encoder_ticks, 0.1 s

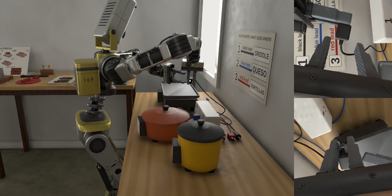R joints 123 42 -113 100 -63 75 -9, 456 -154 209, 7 19 -98, -87 49 4, 16. L joints 89 35 -100 121 -7 -27 -6, 445 -82 220, 51 -85 -13, 8 20 -98, 44. Torso joints 411. Base. Camera -186 -1263 504, 32 90 -29, 94 -34 -1
3446,2531,760,3184,1335,2904,1940,16,3057,2448,908,3429,1968,1737,1982,44,411,0,0,2048

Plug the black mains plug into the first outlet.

3446,2531,760,3184,1336,2903,1939,0,3068,2393,902,3381,1987,1725,1975,44,411,0,0,2048
